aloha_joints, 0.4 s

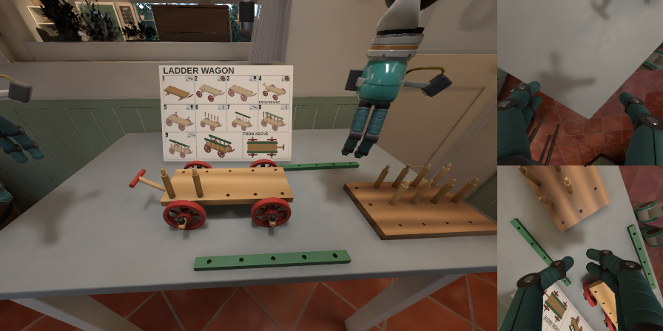R joints 100 61 -104 96 -78 64 78, 481 -231 889, -2 0 -100, -89 47 2, 18, tips 0 -18 145, 12 17 147, -12 16 146. L joints 73 83 -77 102 -88 72 -112, 438 379 880, 1 0 -100, -85 -53 0, 118, tips 0 69 145, 12 -67 147, -12 -67 147. Torso joints 480. Base. Head -3 36. Camera 196 -5 1051, 81 -4 -58, -5 -100 0
[1.268, 1.442, -1.337, 1.775, -1.544, 1.250, -1.963, 0.94, 0.000, 0.069, 0.145, 0.012, -0.067, 0.147, -0.012, -0.067, 0.147, 1.741, 1.071, -1.811, 1.675, -1.370, 1.120, 1.359, 0.14, 0.000, -0.018, 0.145, 0.012, 0.017, 0.147, -0.012, 0.016, 0.146, 0.480, 0.000, 0.000, 0.000, -0.051, 0.620]

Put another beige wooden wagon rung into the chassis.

[1.269, 1.443, -1.336, 1.775, -1.543, 1.250, -1.963, 0.94, 0.000, 0.068, 0.145, 0.012, -0.067, 0.147, -0.012, -0.067, 0.147, 1.659, 1.209, -1.817, 1.575, -1.355, 1.090, 1.327, 0.14, 0.000, -0.018, 0.145, 0.012, 0.018, 0.146, -0.012, 0.017, 0.147, 0.480, 0.000, 0.000, 0.000, -0.053, 0.619]
